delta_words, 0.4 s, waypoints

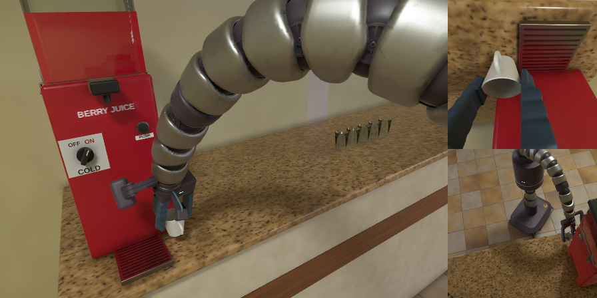R -212 444 654, -30 88 38, -77 1 -63, 67. Camera 1514, -3 34 94, 100 8 0

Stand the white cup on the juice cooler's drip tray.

R left 72 down 11 near 46 ccw 4 tipleft 1 close 15
